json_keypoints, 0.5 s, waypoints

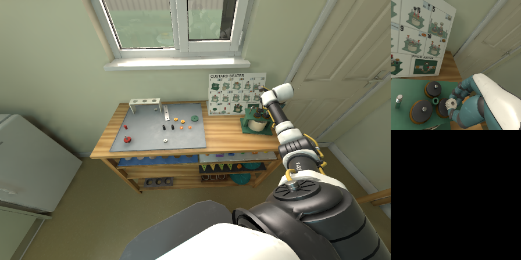R 437 -725 1013, 3 -1 -100, 41 -91 2, 11, tips 14 32 124, 24 60 126, 6 55 125, -10 43 56, -22 42 51. Base. Head -25 48. Camera 63 -41 1542, 61 -28 -74, -42 -91 0
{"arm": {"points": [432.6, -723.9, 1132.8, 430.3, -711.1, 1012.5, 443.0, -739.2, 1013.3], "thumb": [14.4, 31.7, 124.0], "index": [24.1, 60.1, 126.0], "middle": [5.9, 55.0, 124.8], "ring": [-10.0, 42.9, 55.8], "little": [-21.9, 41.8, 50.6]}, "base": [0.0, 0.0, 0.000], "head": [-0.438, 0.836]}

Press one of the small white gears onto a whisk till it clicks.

{"arm": {"points": [433.2, -724.0, 1119.1, 433.0, -716.0, 999.0, 441.3, -734.2, 999.4], "thumb": [18.1, 49.5, 118.1], "index": [21.8, 48.9, 122.0], "middle": [5.7, 50.3, 122.6], "ring": [-10.1, 43.1, 55.8], "little": [-21.6, 41.8, 50.5]}, "base": [0.1, 0.0, 0.000], "head": [-0.431, 0.831]}
